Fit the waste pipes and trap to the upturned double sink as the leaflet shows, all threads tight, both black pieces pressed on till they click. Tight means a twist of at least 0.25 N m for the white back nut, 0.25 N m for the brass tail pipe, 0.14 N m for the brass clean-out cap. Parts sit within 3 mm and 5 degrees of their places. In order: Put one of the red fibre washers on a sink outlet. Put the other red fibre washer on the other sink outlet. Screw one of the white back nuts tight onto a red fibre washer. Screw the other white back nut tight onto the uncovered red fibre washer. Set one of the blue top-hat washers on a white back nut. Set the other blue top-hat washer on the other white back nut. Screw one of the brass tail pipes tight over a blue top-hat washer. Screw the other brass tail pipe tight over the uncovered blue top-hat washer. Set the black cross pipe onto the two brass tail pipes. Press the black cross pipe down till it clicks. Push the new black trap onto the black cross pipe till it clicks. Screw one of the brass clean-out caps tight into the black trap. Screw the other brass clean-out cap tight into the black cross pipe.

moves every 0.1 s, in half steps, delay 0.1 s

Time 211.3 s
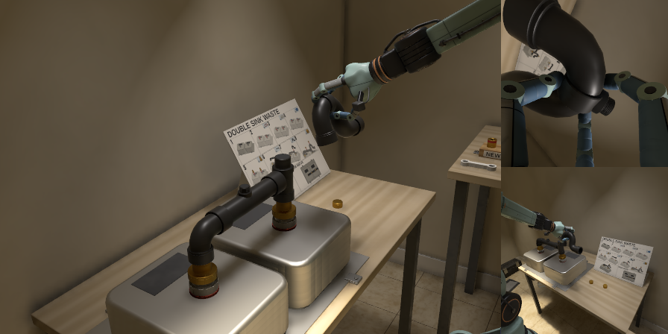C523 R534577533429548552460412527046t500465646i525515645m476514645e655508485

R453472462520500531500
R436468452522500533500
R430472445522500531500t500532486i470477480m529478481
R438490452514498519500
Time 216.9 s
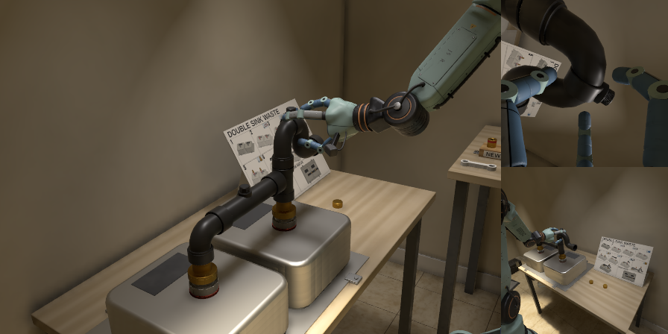C523 R521584515421522557482402512073t500455647i538523647m461522646e636511487

R560490467499500496500t500506500i495496500m505497500
R558504494497498483500t500503500i499499500m501499500
R556520524494496470500t500510498i488492497m512493498
R551532547491492453500t500505500i496498500m504498500
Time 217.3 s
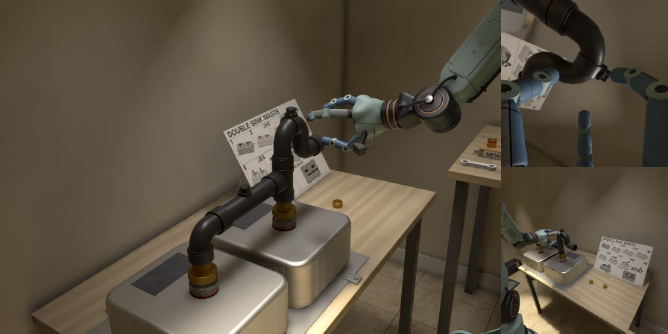C523 R534584511422529556474404513067t500459647i536521647m463521646e649508489

R545538556492488441500t500505500i496498500m504498500
R531532549494486448500t500503501i498499501m503499501
R520526541494484458500t500510498i487492497m513493497
R517524538496486462500t500502500i498498500m502499500
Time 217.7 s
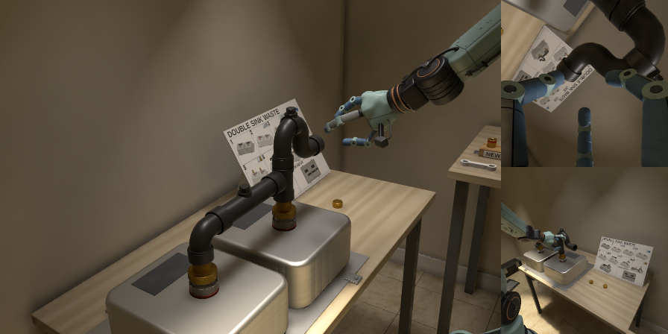C523 R543592522434559548439422513054t500466646i530518646m470518646e657508486

R517522538496486462500m500500501
R515524538495484464500
R513524535494482468500i502502501m498501501
R513526535492482468500
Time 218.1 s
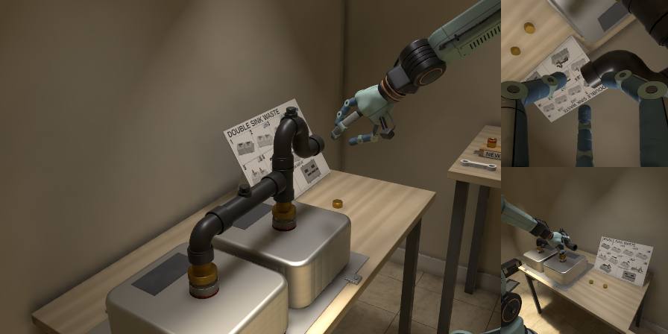C523 R547597530447576538420441507049t500467646i528516646m472517647e653508485

R515528538493480466500
R518538551491472457500
R522548564491464455500
R523558574499458467500
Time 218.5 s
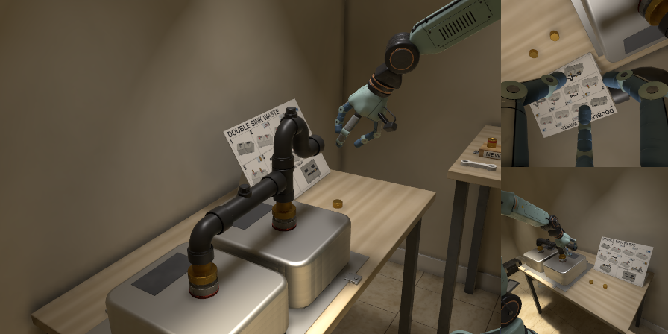C523 R551605540466591525406466494050t500467646i529517647m472517647e640510489

R528566581509452477500
R533576588513446484500
R530584590517448487500
R526590581514458491500
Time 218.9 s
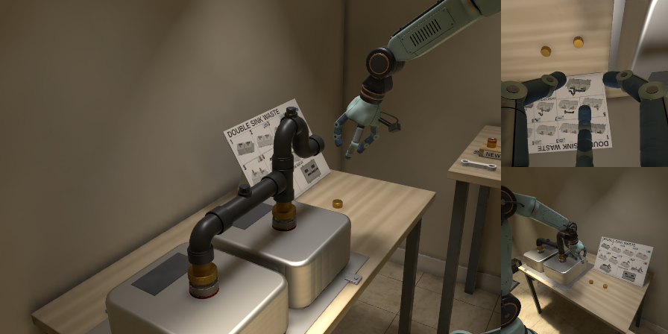C523 R558621558473594519411483458050t500467646i528517647m472517647e628515500

R521586566509470494500
R514568542507484497500
R507544518504494499500
R504520503
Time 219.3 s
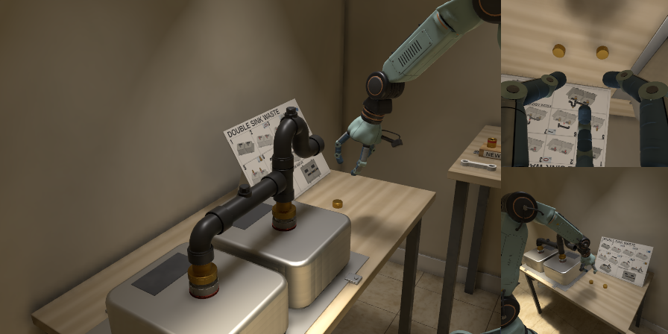C523 R561637571473594519420489442050t500467646i528517647m472517647e621520510

hold
hold
hold
hold
R498500500
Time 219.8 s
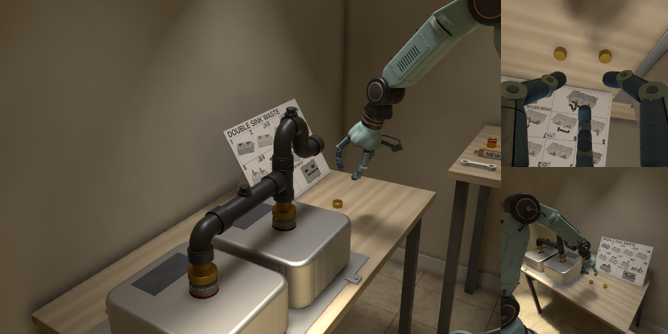C523 R561639571473594520420489441050t500467646i528517647m472517647e621521510

hold
R498500500
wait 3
B506502500
B518505500
B531507500
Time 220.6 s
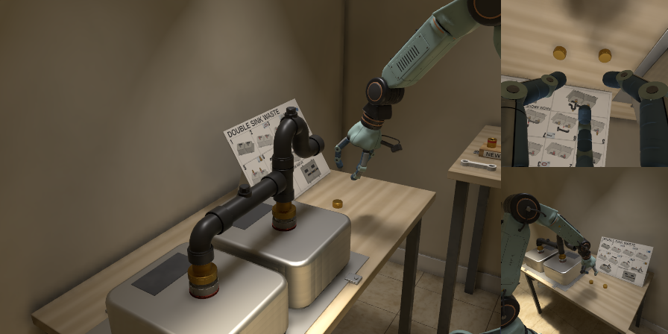C523 R560638571473594520420489441050t500467646i528517647m472517647e618521510

B537509500
B533508500
B519505500
hold
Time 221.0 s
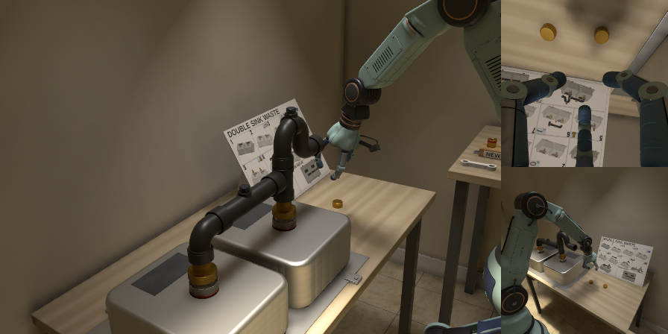C523 R544639573473594520420490441050t500467646i528517647m472517647e604521513

R506496499
hold
hold
hold
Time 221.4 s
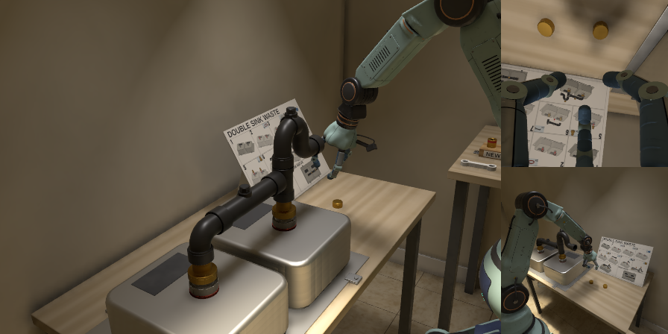C523 R545638573473594520420489441050t500467646i528517647m472517647e605521513

hold
R502502502
R504510509500498498500
R510522520499494496500
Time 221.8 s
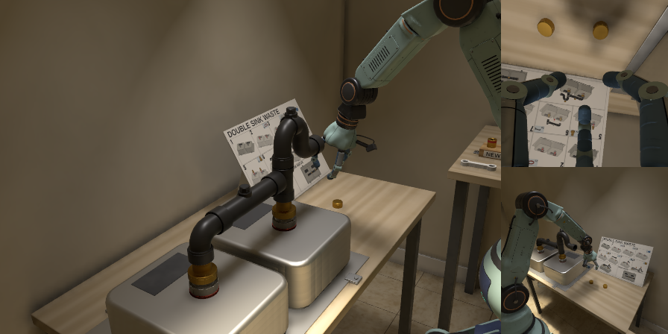C523 R545639573473594520420489441050t500467646i528517647m472517647e604521513

R519544539495484485500
R527564555491472476500
R530576563488462471500
R533582568484458468500
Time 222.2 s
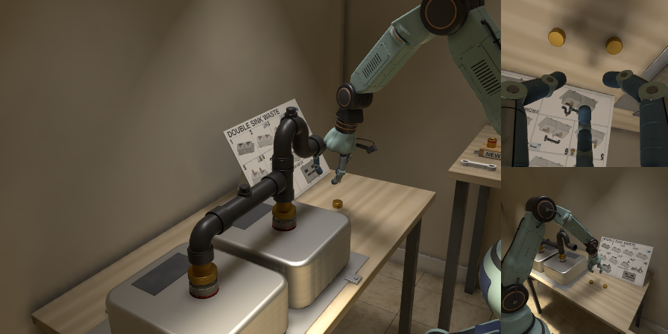C523 R550650583483598511429496429050t500467646i528517647m472517647e597531527

R527578557487466473500
R520570541492476482500
R512552521496488491500
R505536507498496498500
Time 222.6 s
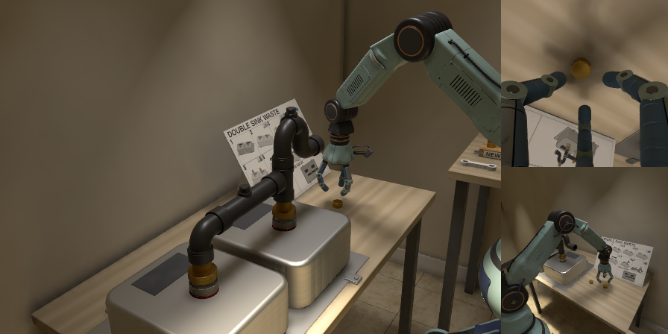C523 R556666593500600500447500415050t500467646i528517647m472517647e591546540

R500518502
R500506500
hold
hold
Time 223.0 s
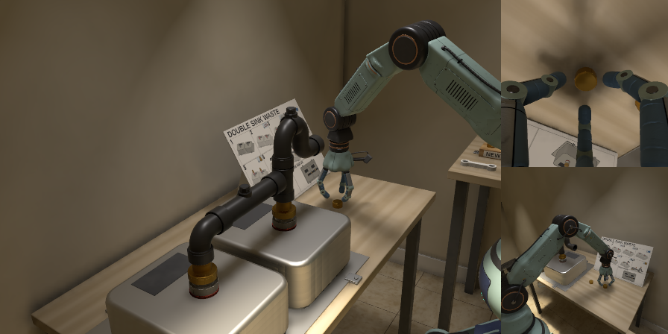C523 R556670594500600500448500415050t500467646i528517647m472517647e591548540

hold
hold
hold
R502500500
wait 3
R498516498t500504500i496497500m504497500
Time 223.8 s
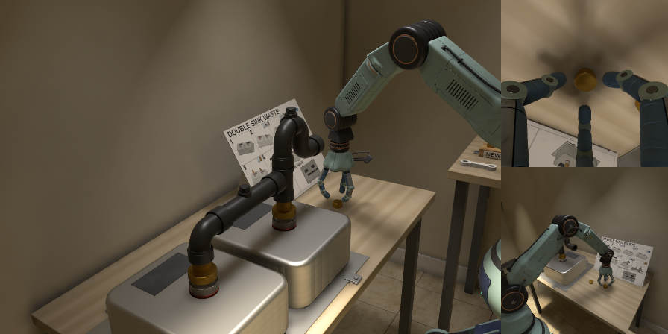C523 R556670594500600500448500415050t500467646i528517647m472517647e591547540

R497530495
R498534498t500504500
R500530500t500504499i494497498m506497498
R500516500t500500501i499500500m501500500
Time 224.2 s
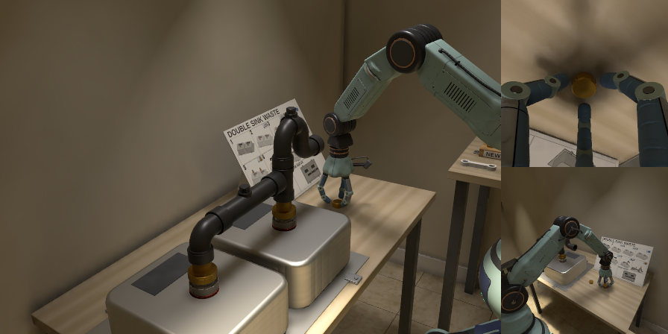C523 R556676593500600500448500415041t500471646i525514647m475514647e589551542

Rt500501500
R500500500
Rt500505500i497498500m504498500
hold
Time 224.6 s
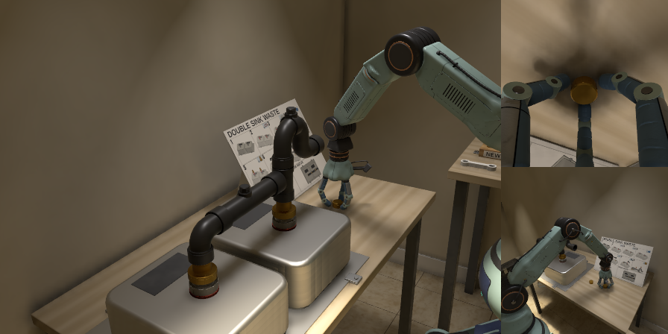C523 R556677593500600500448500415038t500473646i523514647m477514647e589552542

Rt500504500i496497500m504497500
Rt500505500i496498500m504497500
Rt500505500i496498500m504498500
Rt500499500i498499500m500499500
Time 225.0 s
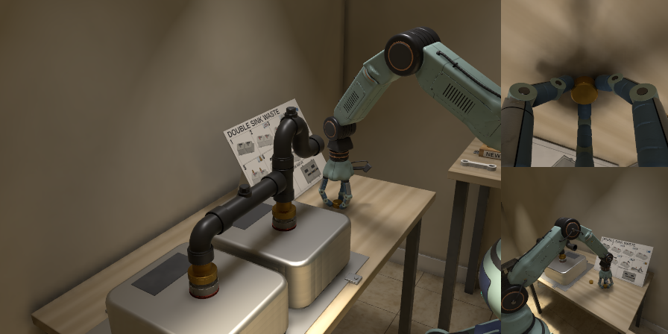C523 R556677593500600500448500415029t500478647i520512647m481511647e589552542

Rt500506497i491495496m509495496
Rt500514493i483489490m518489490
Rt500520490i477486485m525486485
Rm523487486
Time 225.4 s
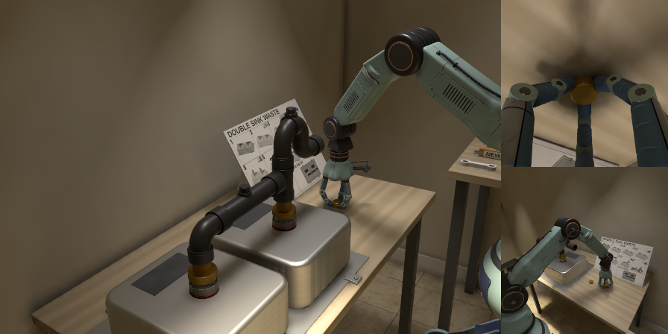C523 R556677593500600500448500415025t500479646i518510646m482510646e589552542

Ri478488487
hold
Rt500516493i481490490m519488489
R500498500t500512495i485492493m515490492
R500484500
R500464498500498500500
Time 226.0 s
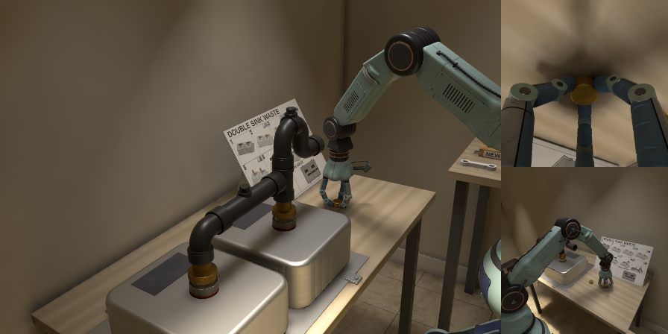C523 R556677593500600500448500415025t500479646i518510646m483510646e589552542

R495434493500494500500
R491406484500488500500
R485386474500478500500t500514494i483491491m517490490
R482382468500468500500t500515494i482490491m518489490
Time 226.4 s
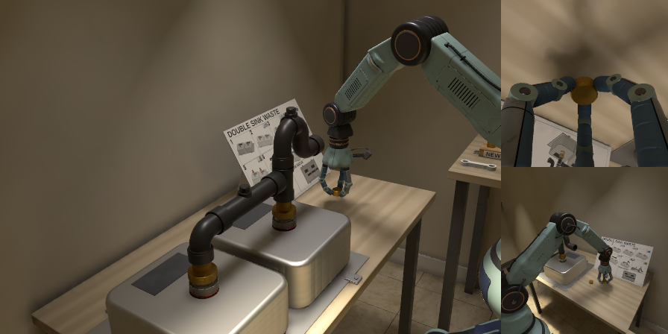C523 R554660591500600500454500411025t500479646i518510646m482510646e593539534

R478382461500460500500t500517492i480489489m520488488
R474380456500452500500t500518491i478488487m522486486
R473382454500450498500
R472386449498450498500
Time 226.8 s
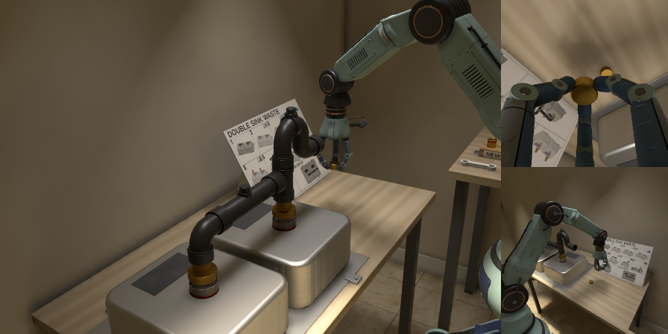C523 R549633582499600501484501401025t500479646i518510646m483510646e599527521

R470388447498448500500
R469390444498450500500
R466390440498450500500
R464396437500450500500
